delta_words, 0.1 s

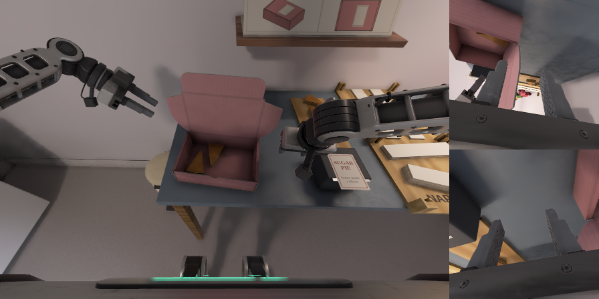R 198 391 289, 5 92 38, -99 0 15, 53. L -225 330 409, 70 71 1, -2 0 100, 42. Base. Head 0 53. Camera 489, 0 80 60, 100 0 0

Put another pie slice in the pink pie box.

R right 39 down 3 away 37 tipaway 3 tipright 1 L right 0 B500500500
